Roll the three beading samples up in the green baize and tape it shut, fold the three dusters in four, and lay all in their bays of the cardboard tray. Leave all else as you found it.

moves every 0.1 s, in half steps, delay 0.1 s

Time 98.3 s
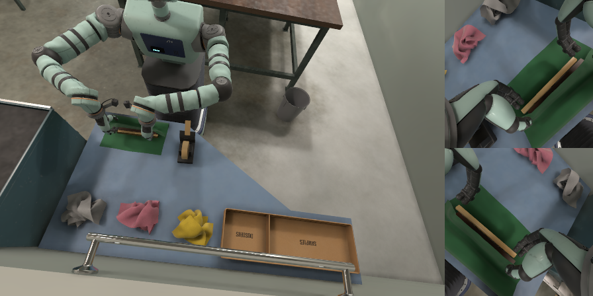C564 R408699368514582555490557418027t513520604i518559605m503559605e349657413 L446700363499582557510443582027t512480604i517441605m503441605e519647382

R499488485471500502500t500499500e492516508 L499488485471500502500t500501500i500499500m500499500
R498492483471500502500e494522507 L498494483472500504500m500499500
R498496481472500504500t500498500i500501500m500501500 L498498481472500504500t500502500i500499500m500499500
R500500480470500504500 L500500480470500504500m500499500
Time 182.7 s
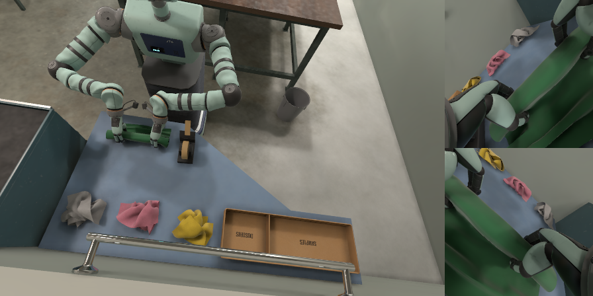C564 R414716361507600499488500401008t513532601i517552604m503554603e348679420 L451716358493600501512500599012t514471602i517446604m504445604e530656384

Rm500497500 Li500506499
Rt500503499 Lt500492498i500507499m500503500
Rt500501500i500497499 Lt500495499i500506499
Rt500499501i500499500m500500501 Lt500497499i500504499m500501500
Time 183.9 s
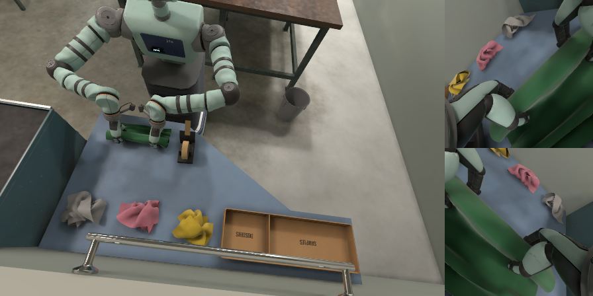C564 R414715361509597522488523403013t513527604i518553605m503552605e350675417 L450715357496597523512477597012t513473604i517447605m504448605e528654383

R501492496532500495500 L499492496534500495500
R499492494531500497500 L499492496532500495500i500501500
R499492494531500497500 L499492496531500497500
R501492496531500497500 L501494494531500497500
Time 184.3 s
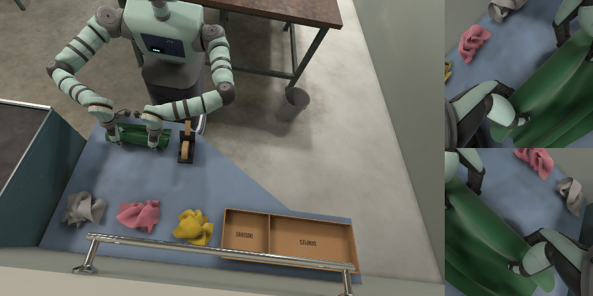C564 R414714360513588546489547412014t513526604i518553605m503553605e354671412 L450714356499588548510453588014t513474605i518447605m504448605e524653383

R499494496533500497500 L501496494531500497500
R499496494533500497500 L499496494533500497500
R499496494531500497500 L499496494533500497500
R499496494530500496500 L501496496530500496500
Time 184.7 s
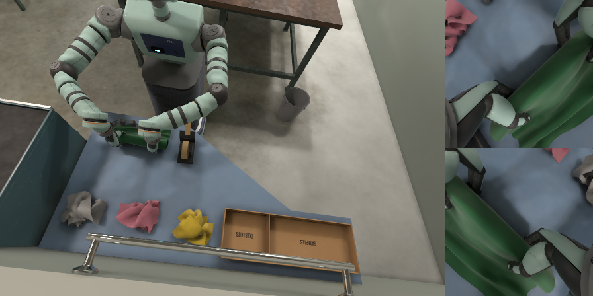C564 R414713360515573567491568428014t513526604i518553605m503553605e362667407 L450713355501573569509431572014t513474605i518447605m504448605e516654382

R501496496521500497500 L500496498521500497500
R502496500513500499500 L500496500513500497500
L502496502506500499500
hold
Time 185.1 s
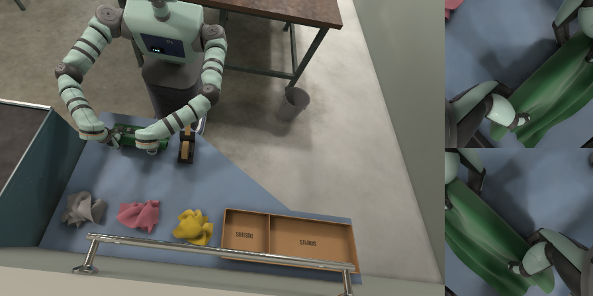C564 R414713359516562577492579439014t513526604i518553605m503552605e368666403 L450712354502561579507421561014t513474605i518447605m504448605e508656382

R500496502500500500500
hold
hold
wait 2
R500498500t500499500i500501500m500501500 L500498498t500501500m500499500
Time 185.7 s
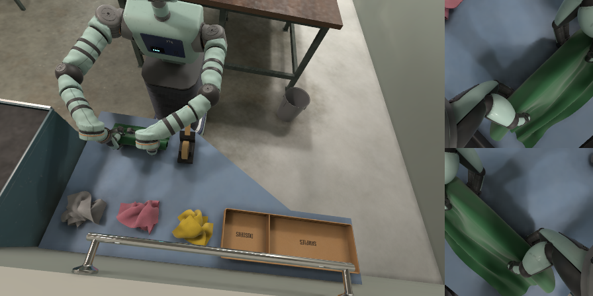C564 R414713359516562577493579439014t513526604i518553605m503552605e369665403 L450713354502561579507421561014t513474605i518447605m504448605e508656382

R499498496t500497500i500502500m500503500 L501498496498500500500t500503500i500498500m500497500
R499496494t500496500i500503500m500505500 L501498494t500504500i500497500m500495500
R499498494498500502500t500499500i500501500m500503501 L502498492498500500500t500501500i500499500m500498500
R499498494491500502500t500496500i500503500m500507501 L499498494492500500500t500504500i499496500m500494500
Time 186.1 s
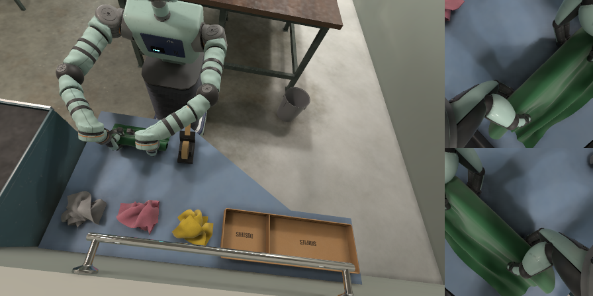C564 R414713357516562577493579439018t513524604i518555605m503553604e370665403 L450713353502562579507421561017t513476605i518445605m504447605e507657382

R500496492485500501500m500508501 L499496494483500502500m500493500
R500496492481500502500t500499500i499500500m500507501 L500496492481500504500t500501500i500499500m500494501
R500496492479500501500t500497500i500502500m500510501 L500496492481500504500t500503500i500498500m500491501
R500498492479500501500i500502500m500509501 L499498494479500501500m500491501
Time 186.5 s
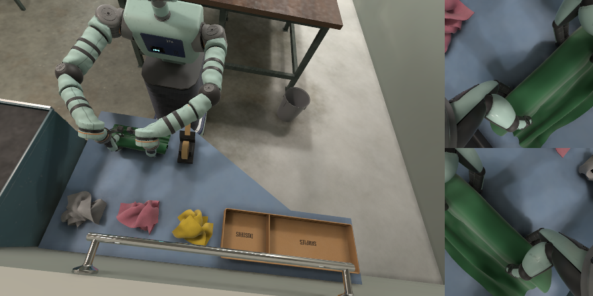C564 R413713355515569571491572431023t512521604i518558605m504556605e368666403 L450713351502570572508428569024t513479605i517441605m504444604e509656382

R499498494479500503500m500508501e488516510 L501496494479500501500
R499498494477500503500t500497500i500503500m500509501 L501498494477500503500t500503500i500498500m500491501
R499498494477500501500t500499500i500501500m500506501 L500498492477500503500t500501500i501500500m500495501
R499498494479500501500t500496500i500503500m500508500 L499498494479500503500t500504500i500497500m499493501
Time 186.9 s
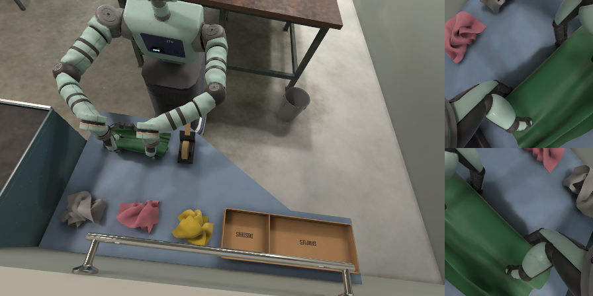C564 R413713353514581558490559420030t512518604i518560605m504563605e364668406 L449713348500581559509441580031t513482605i517439605m504437605e515654382

R499498494479500501500t500499500i500501500m500506501 L499498494481500502500t500501500i500499500m499496501
R499498496481500502500t500495500i500504500m500509500 L501498494483500502500t500505500i500496500m500492500
R501498496485500503500t500499500i500501500m500505501 L501498496483500502500t500501500i500499500m500496500
R500498498487500501500t500496500i500503500m499507500 L500498498487500501500t500504500i500496500m500493500
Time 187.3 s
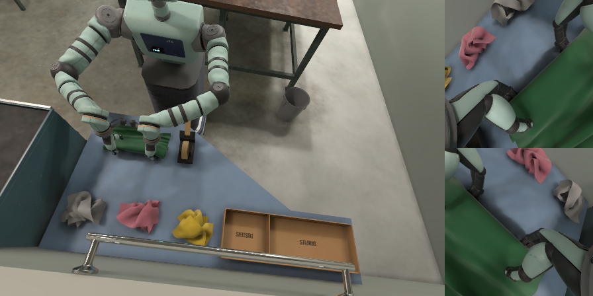C564 R413713350512589544489546412037t512516604i518563605m504567605e360669408 L449713346499589546510454588036t512484605i518437605m503433605e518653382

R500498500490500500500 L500498500491500502500m500495500
Ri500502500m500504500 Lm500496500
hold
Rm500501501 L500498500500500500500m500499501
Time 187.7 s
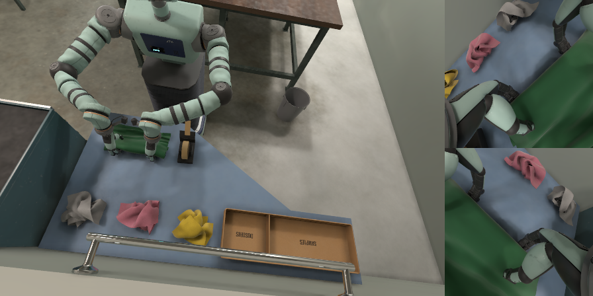C564 R413713350512592538489539409043t512512604i518566605m503571605e359670409 L449713345498592539511461591043t512488605i518433605m503430605e520653382

hold
Rt501499500i500502500 Lt500501500i500499500
R502498502498500500500 L502498502498500500500m501498501
R502498502496500501500t500499500 L501498504496500501500m501499501
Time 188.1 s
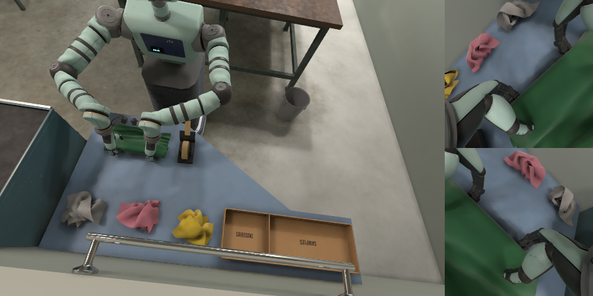C564 R413713350512592538489539409044t512512604i518567605m503570605e359670409 L449713345498592539511461592044t512488605i518433605m503431605e520653382

R501498504494500501500t500497500i500503500m501503501 L501498504494500501500t500503500i500497500m501496500
R501498504492500500500t500499500i500501500m501502501 L501498506491500502500t500501500i500499500m500498500
R501498504490500500500t500495500i500504500m501506500 L501496506491500502500t501505500i500496500m500494500
R501498504489500502500t500499500i500501500m500503500 L501496504491500502500t501501500i500499500m500497500
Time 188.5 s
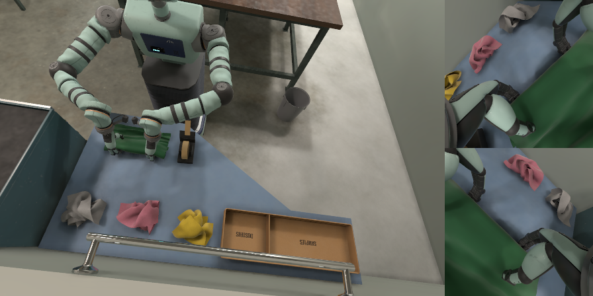C564 R413713350511594533489534407047t513510604i518570605m504571606e357671410 L449713345497594534511466593047t512490605i518431605m504429605e521653382

R501498504491500502500t500494500i500505500m500508500 L501496504489500502500t500506500i500495500m500493500
R501498504492500500500t500499500i500501500m500503500 L501498504490500500500t500502500i500499500m499500500
R502498502485500501500t500494500i500505500m500508499 L502498502487500501500t500506500i500495500m500498500
R502502502481500502500t500498500i500501500m500504500 L502500502481500502500t500502500i500498500m500501500
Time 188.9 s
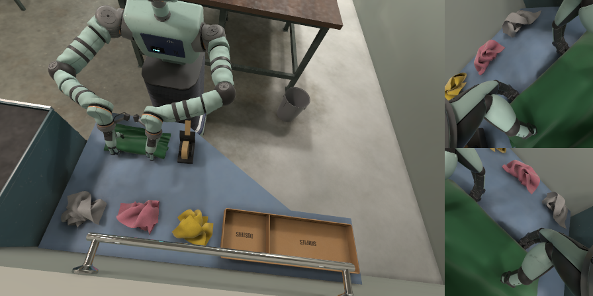C564 R413713350510596526488527404056t512506605i518573605m504575606e356672412 L449713346496596527511473596056t513494605i518427606m504424605e523653383

R501504504477500503500t500495500i500505500m500505500 L501504504477500503500t500505500i500495500m500497500
R499506504475500503500i500503500m500502500 L501506504475500503500
R499508504477500503500t500497500i500503500 L501506504477500503500
R501508504481500502500t500499500m500499500 L501510504481500502500t501501500
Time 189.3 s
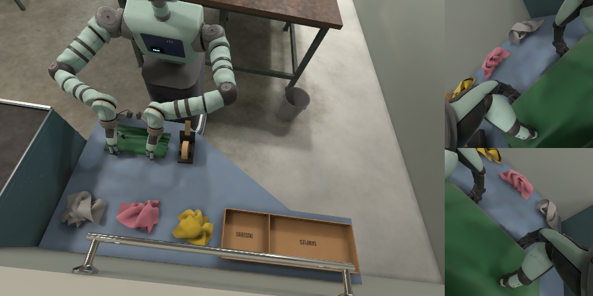C564 R413714350508599509488510401065t512501604i518577606m504581605e353675415 L449714345494599511512490599064t512500605i518423606m503422606e526653383

R500498500502500500500m500498500 L500498500502500500500
R500494498508500500500 L501494496506500499500
Lt500498500
L501496504
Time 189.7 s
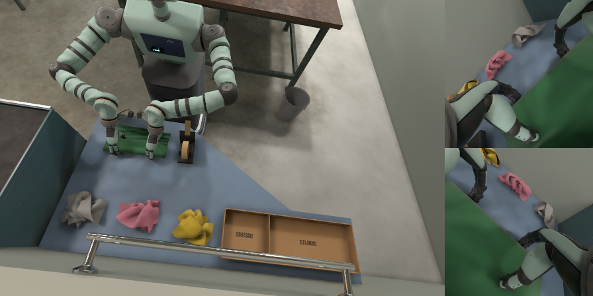C564 R413715349507600505488506401066t512500604i518578606m504579605e352676416 L449714345493600507512494599067t513501604i518422606m503422605e527654383

hold
hold
hold
hold
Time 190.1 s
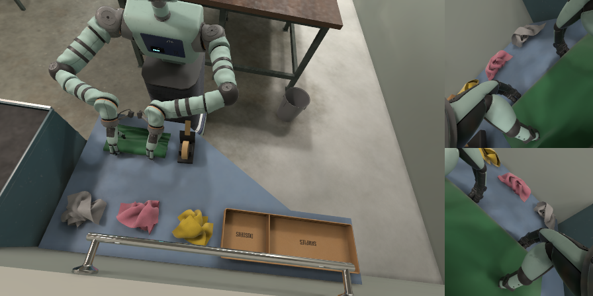C564 R413715350507600505488506401066t512500604i518578606m504579605e352676416 L449714345494600507512494599066t513500604i518422606m503422605e527654383

R502498502496500499500 L501498504496500499500
L501500504494500501500
R501498504496500501500 L501502504496500501500
R501500504494500501500 L501504504496500501500
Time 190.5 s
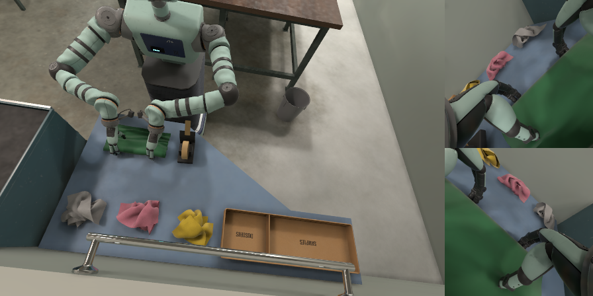C564 R413715350508600503488504401066t512500604i518578606m504579605e352677416 L449714345493600504512497599066t513500604i518422606m503422605e527654383

L502504502494500501500
R500498502496500501500 L502502502494500501500
hold
hold
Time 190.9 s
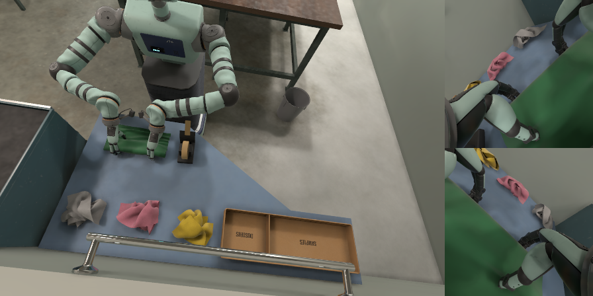C564 R413716350507600499488500401066t512500604i518578606m504579605e351677417 L449716345493600500512501599066t513500604i518422606m503422605e527655383

hold
Rt500502500i500499500m500498500 Lt500497501i500501500m500501500
Ri499500500m500499500 L500498502
Rt500507500i500497500m500498500 Lt500492501i500503501m500502500
R502498502t501512500i500493500m500496500 Lt500497500i500503500m500503500
Rt500501500i501500500m500499500 Li500502500m500501500
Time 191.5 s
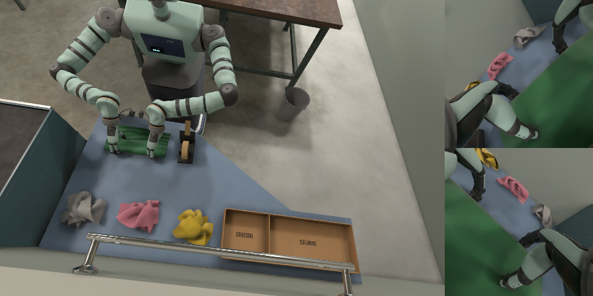C564 R413716350507600499488500401063t513502604i517578606m504578605e351678417 L449716345493600500512501599062t513498605i518423606m503423605e527655383

Rt500501500i500500499m500499500 Lt500494500i500505500m500503500
Rt500505500i500497500m500497500 Lt500488500i500508500m500505500
Rt500512499i499492500m500495500 Lt500488499m500505499
Rt501514499i500491500m500494500 Lt500489499i500507499m500506499
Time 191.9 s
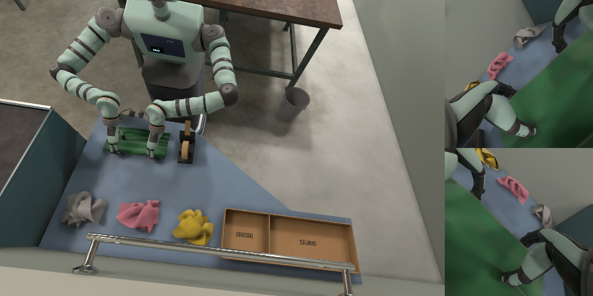C564 R413716350507600499488500401055t513507605i518574605m504576605e351678417 L449716345493600500512501599051t513492605i518429606m503426606e527655383

Rt501513499i500491500m500493500 L502498502t501489498i500509499m500507499
R501498504t501513498i500490499 Lt501489498i499510499m500508500
Rt501513498m500494499 Lt501488498i499510499m500507500
Rt500511498i500492499m500493499 Lt500491499i500508499m500507500
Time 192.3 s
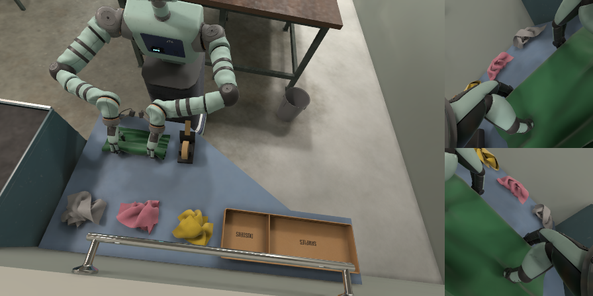C564 R413716350507600499488500401038t513518604i518566605m504569605e351678417 L449716346493600500512501599033t513482604i518437605m504435604e527655383

Rt500508498i500493499m500493499 Lt500493499i500506499m500506500
R500496502t500508499i500493500m500494500 Lt500493499i500506499m500506500
Ri500494499m500496500 Lt500493498i500506499m500505499
Rt500506499i500495499m500496500 L499498504t500492498i500507499m500505499
